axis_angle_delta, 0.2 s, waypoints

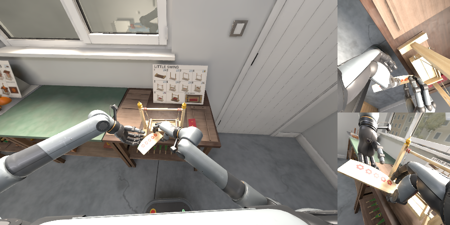R 464 40 864, 14 44 -89, 75 54 38, 41, tips 16 17 123, 26 75 125, 6 74 125, -14 42 56. L 455 132 885, 2 -94 -33, 3 -33 94, 28, tips 17 -25 124, 25 -69 125, 6 -69 124, -15 -69 121. Base. Camera 129 -3 1417, 67 -3 -74, -4 -100 0

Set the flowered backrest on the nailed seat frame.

right position: 0.0 0.0 0.0; gripper: 2.6; thumb: 0.1 1.1 -0.2; index: 0.0 -0.5 0.0; middle: 0.0 -0.8 -0.2; ring: 0.0 0.0 0.0
left position: 0.0 -1.6 -0.5; rotation: -0.89 0.04 0.45 1.1; gripper: 1.8; thumb: 0.0 -0.5 0.0; index: 0.0 0.5 0.0; middle: 0.0 0.4 0.1; ring: 0.0 0.5 0.0
base: 0.0 0.0 0.0
